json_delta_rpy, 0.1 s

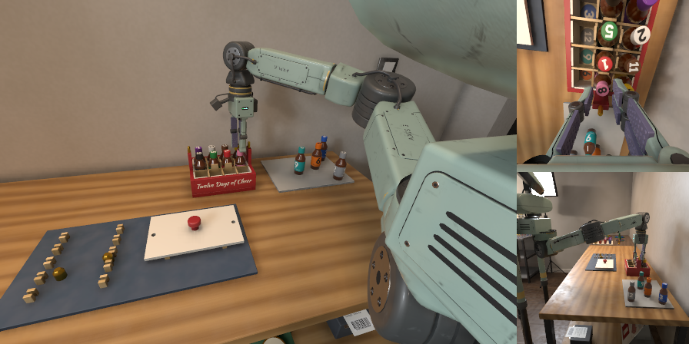R 800 91 128, 0 0 -100, 99 11 0, 30. Base. Camera 131 222 418, 83 -24 -50, -26 -97 3

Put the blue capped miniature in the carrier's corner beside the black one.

{"arm": {"position": {"x": 1.7, "y": -11.0, "z": 15.6}, "rotation": {"roll": 0.0, "pitch": 0.0, "yaw": -0.2}}}
